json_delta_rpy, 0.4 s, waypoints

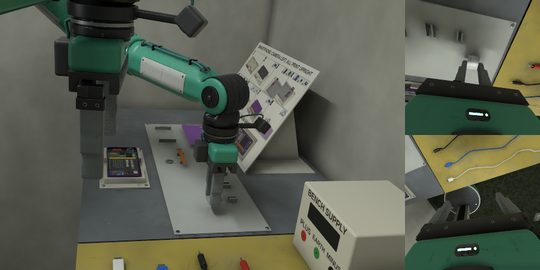R 437 -246 262, 0 0 -100, 0 -100 0, 110. L 619 64 39, 0 0 -100, 13 -99 0, 27. Base. Camera 495 -703 451, 11 93 -35, 99 -8 10

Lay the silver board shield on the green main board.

{"right": {"position": {"x": -0.1, "y": 0.7, "z": 0.2}}, "left": {"position": {"x": -106.4, "y": 120.7, "z": 10.7}, "rotation": {"roll": 0.0, "pitch": 0.3, "yaw": 0.0}, "grip": 0.22}}
